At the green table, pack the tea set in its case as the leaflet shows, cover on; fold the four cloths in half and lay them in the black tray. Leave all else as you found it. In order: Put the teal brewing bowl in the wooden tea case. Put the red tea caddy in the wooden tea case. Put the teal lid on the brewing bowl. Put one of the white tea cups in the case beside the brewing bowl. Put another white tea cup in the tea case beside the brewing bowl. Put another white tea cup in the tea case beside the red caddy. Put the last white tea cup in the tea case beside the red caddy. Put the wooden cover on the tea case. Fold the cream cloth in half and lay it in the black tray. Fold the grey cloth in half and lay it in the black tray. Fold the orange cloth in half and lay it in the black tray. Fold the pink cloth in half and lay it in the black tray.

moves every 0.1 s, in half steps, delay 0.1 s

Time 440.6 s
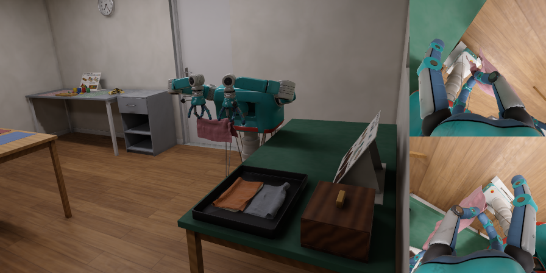C517 R484605688500600500556500583000t500496619i576500622m500509618r425500622e445566748 L526605657500600499444500417000t500500621i575500622m500489620r424500621e597567649

B545411523
B551412523
L501496502 B557413523
B562414523
B565415523
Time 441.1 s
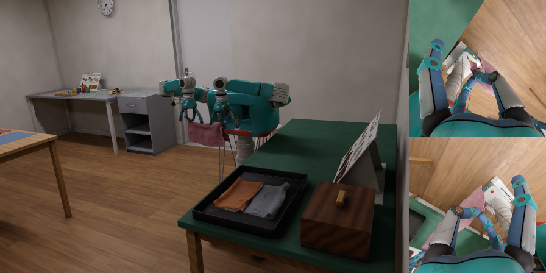C517 R471605668500600500556500583000t500496619i576500622m500509618r425500621e432566728 L513605638500600500444500417000t500500621i575500622m500489620r424500621e584567630

B569416523
B572417523
B575418523
B575420523
B576421523
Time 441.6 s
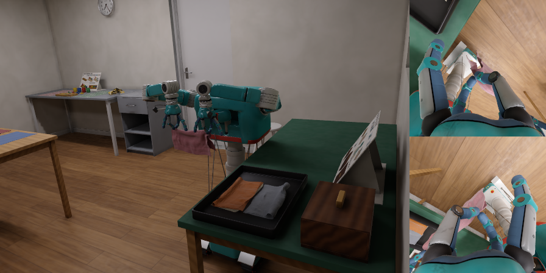C517 R449606635500600500556500583000t500496619i576500622m500509618r425500621e408566693 L491605604500600500444500417000t500500621i575500622m500489620r424500621e560567594

B577422523
B577424523
B577425523
B576426523
B574427523
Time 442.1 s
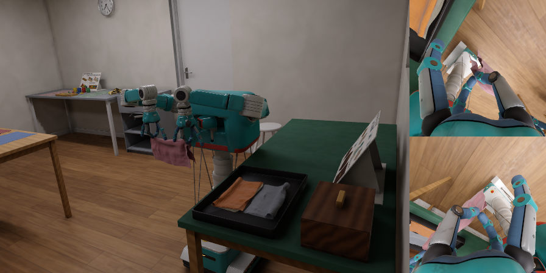C517 R427606603500600500556500583000t500496619i576500622m500509618r425500621e386566660 L469605572500600500444500417000t500500621i575500622m500489620r424500621e538567561

B572429523
B569430523
L502498501 B564431523
B561432524
B556433524
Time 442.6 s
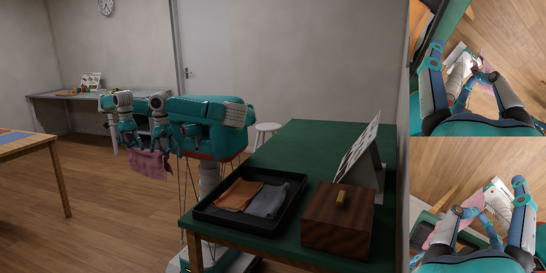C517 R407605573500600500556500583000t500496619i576500622m500509618r425500621e367566631 L449605542500600500444500417000t500500621i575500622m500489620r424500621e518567532

B551433524
R503496503 B547434524
B541435524
B535435524
B530436524
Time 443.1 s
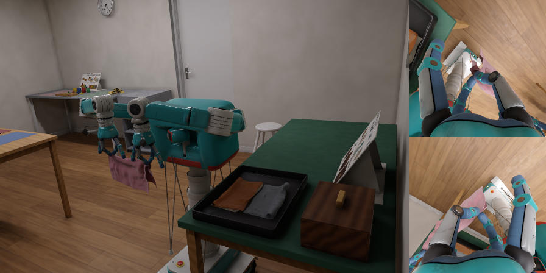C517 R394606553500600500556500583000t500496619i576500622m500509618r425500621e355566613 L436606522500600500444500417000t500500621i575500622m500489620r424500621e506567513

B523436524
L503496503 B517436524
hold
hold
hold
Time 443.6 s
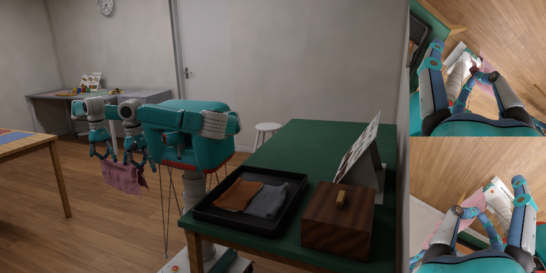C517 R391605545500600500554500584000t500496619i576500622m500509618r425500621e352566605 L434606516501600500447500415000t500500621i575500622m500489620r424500621e506567510

hold
R486500505 L488498505
hold
hold
R510494503 L508494500
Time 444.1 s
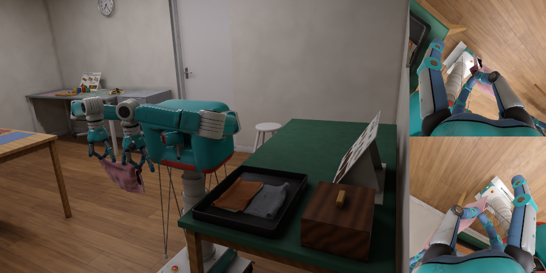C517 R388606547500600500556500583000t500496619i576500622m500509618r425500621e351566608 L431606516501600500444500417000t500500621i575500622m500489620r424500621e502568509

R505494503
L497498503
R496498501 L496498501 B500500501
R505498497500498500500 L505498497
R516494494 L519496499499498502500
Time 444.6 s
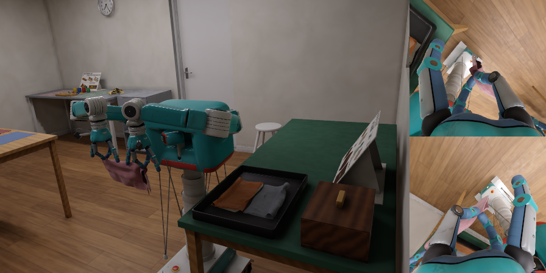C517 R393606545500600500551500586000t500496619i576500622m500509618r425500621e352566603 L436605516501600500449500414000t500500621i575500622m500489620r424500621e508567512

R511496497500496500500 L513496499500496500500
R499500502 L501498502
R498498506500502500500 L497496503
R496496507 L493496504500502500500
R494496507500502500500
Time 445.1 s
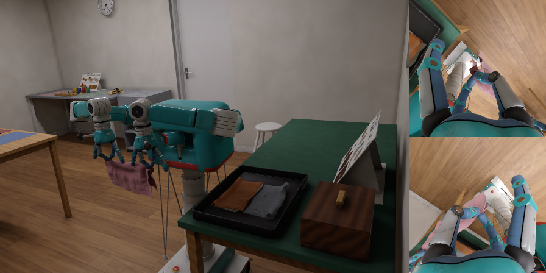C517 R397605542500600500548500588000t500496619i576500622m500509618r425500621e353566599 L441605515500600500452500412000t500500621i575500622m500489620r424500621e512567513

R495498503 L496498501500502500500
hold
hold
hold
hold
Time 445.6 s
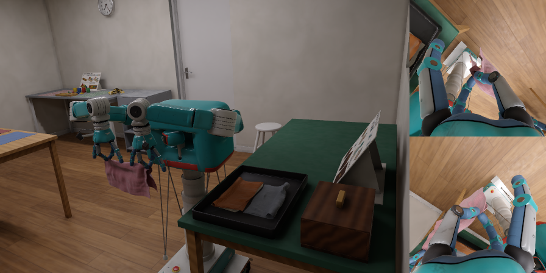C517 R396605543500600500549500587000t500496619i576500622m500509618r425500621e353566600 L440605515500600500451500413000t500500621i575500622m500489620r424500621e511567513

hold
hold
hold
hold
hold
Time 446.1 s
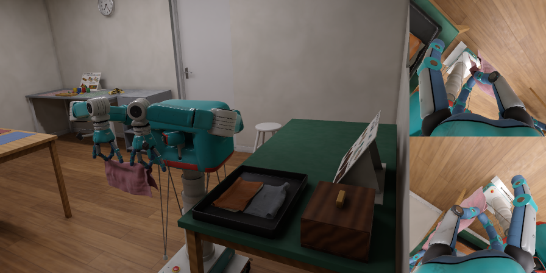C517 R396605543500600500549500587000t500496619i576500622m500509618r425500621e353566600 L440605515500600500451500413000t500500621i575500622m500489620r424500621e511567513

hold
hold
hold
hold
hold
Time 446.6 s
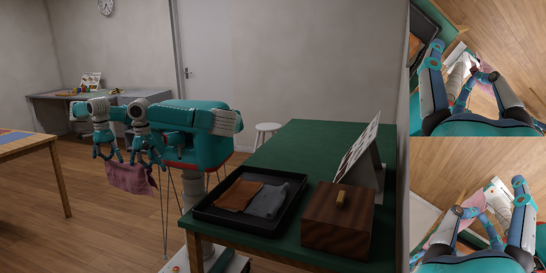C517 R396605543500600500549500587000t500496619i576500622m500509618r425500621e353566600 L440605515500600500451500413000t500500621i575500622m500489620r424500621e511567513

hold
hold
hold
hold
hold
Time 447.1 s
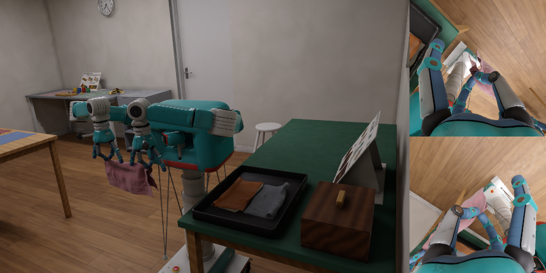C517 R396605543500600500549500587000t500496619i576500622m500509618r425500621e353566600 L440605515500600500451500413000t500500621i575500622m500489620r424500621e511567513

hold
hold
hold
hold
hold
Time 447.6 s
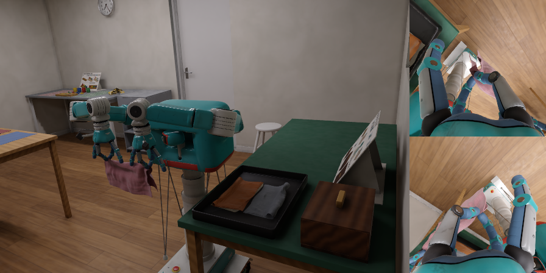C517 R396605543500600500549500587000t500496619i576500622m500509618r425500621e353566600 L440605515500600500451500413000t500500621i575500622m500489620r424500621e511567513

B500500501
B500500506
B500500514
B501501524
R503496503 L503496503 B501501532
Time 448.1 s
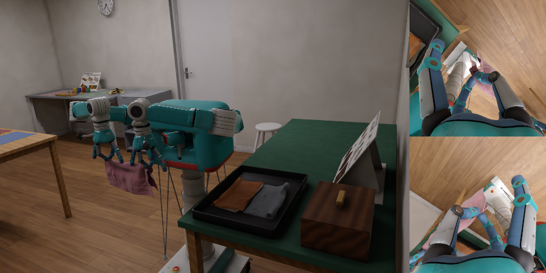C517 R397605541500600500547500588000t500496619i576500622m500509618r425500621e353566596 L442605514500600500453500412000t500500621i575500622m500489620r424500621e515567514

B501503538
L502498501 B501504543
R502498501 B501506548
L502498501 B501507553
B502509557
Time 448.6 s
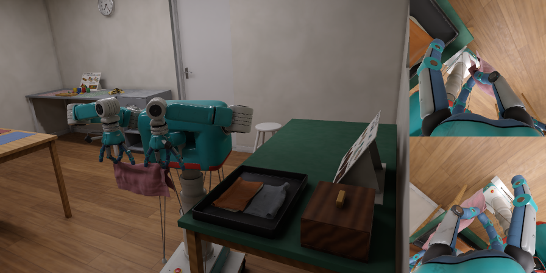C517 R412605531500600500532500595000t500496619i576500622m500509618r425500621e360566576 L460605511500600500468500405000t500500621i575500622m500489620r424500621e533568524

B502512561
B502514565
R502498501 L502498501 B503517569
B504519574
R502498499 B505522572
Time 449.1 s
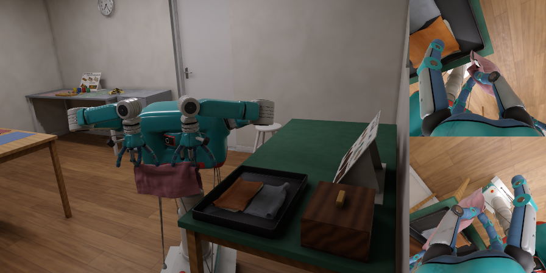C517 R438605519500600500506500600000t500496619i576500622m500509618r425500621e376566548 L490605513500600500494500400000t500500621i575500622m500489620r424500621e557568545

Lm500534469 B506525574
B507528570
B507531563
B506534558
B506538557
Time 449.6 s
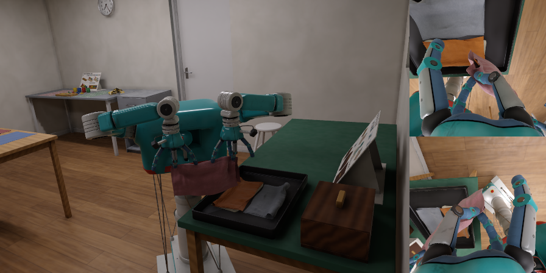C517 R470605512500600500476500597000t500496619i576500622m500509618r425500621e400566524 L521605522500600500524500403000t500500621i575500622m500489620r424500621e574568570

B506541554
B505543553
B504546549
B504549544
B503552539
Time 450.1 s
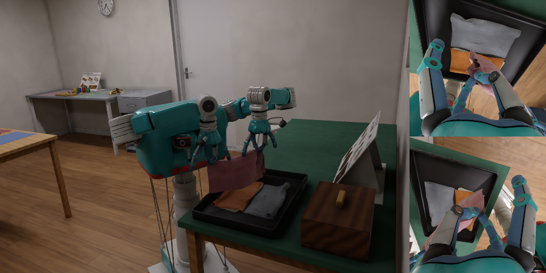C517 R502605514500600500449500586000t500496619i576500622m500509618r425500621e431566505 L548605539500600500551500414000t500500620i575500622m500489620r424500621e585568599

B503554536
Lt500475476 B502556531
B501558524
B501560518
B501562511
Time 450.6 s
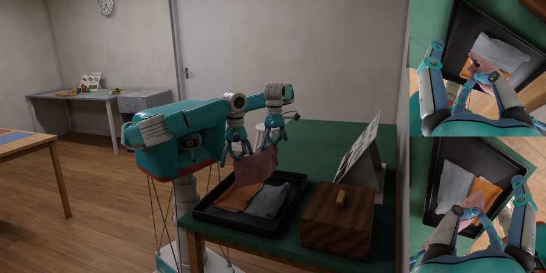C517 R525605520500600500432500573000t500496619i576500622m500509618r425500621e457566496 L565605554500600500568500427000t500500620i575500622m500489620r424500621e588568621

B499564504
B498565496
L494494500 B497565498
B497565500
B503565499
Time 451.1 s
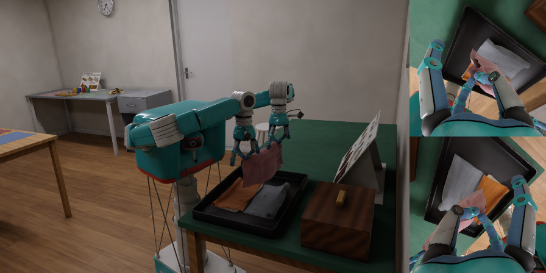C517 R531605522500600500428500569000t500496619i576500622m500509618r425500621e466566494 L569605557500600500572500431000t500500620i575500622m500489620r424500621e589567626

B509566496
B509566484
hold
hold
hold
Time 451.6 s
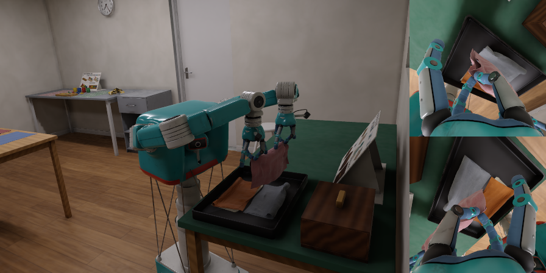C517 R536606519499600500427499569000t500496619i576500622m500509618r425500621e470566491 L574606555500600500573500431000t500500620i575500622m500489620r424500621e593567623

hold
hold
L499498502
hold
hold
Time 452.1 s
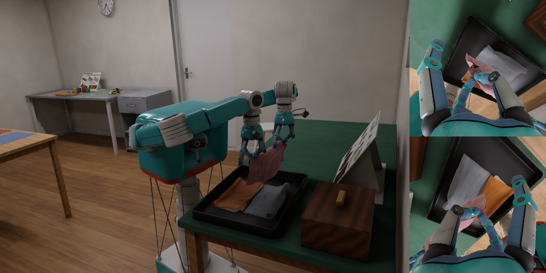C517 R538605521500600500426500567000t500496619i576500622m500509618r425500621e472566491 L575605558500600500574500433000t500500620i575500622m500489620r424500621e592568627

hold
hold
R501498502 B501500501
L500498500
R491498487500502500500 L491500485500502500500
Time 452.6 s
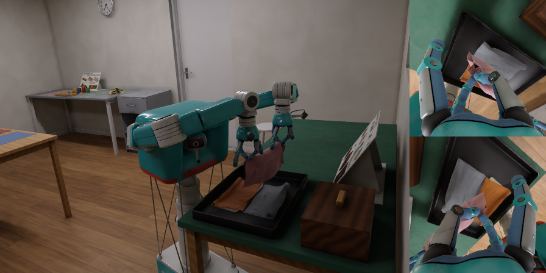C517 R531605516500600499431500573000t500496619i576500622m500509618r425500621e464566491 L571605550500600500568500427000t500500620i575500622m500489620r424500621e594568617

R501498504500500500500 L500498506500500500500
R504490516 L502492517
R499498502500500500500
hold
hold
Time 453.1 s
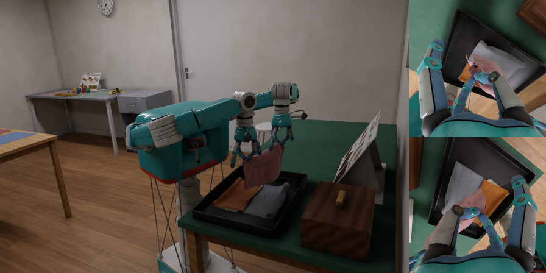C517 R531605516500600500430500572000t500496619i576500622m500509618r425500621e465566492 L571605551500600500570500428000t500500620i575500622m500489620r424500621e593567619

hold
hold
hold
L500498500
R498496501
